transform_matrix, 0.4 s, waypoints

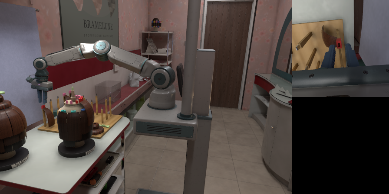R 764 64 976, 8 0 -100, 99 -5 8, 22. Base. Camera -76 1142 1355, 19 -94 -27, -98 -20 2
matrix: 0.054 0.995 0.084 0.764 0.999 -0.054 0.001 0.064 0.005 0.084 -0.996 0.976; gripper: 0.022
base: 0.000 0.000 0.000

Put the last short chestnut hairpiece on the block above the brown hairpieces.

matrix: 0.055 0.995 0.084 0.763 0.998 -0.055 0.001 0.068 0.006 0.084 -0.996 0.950
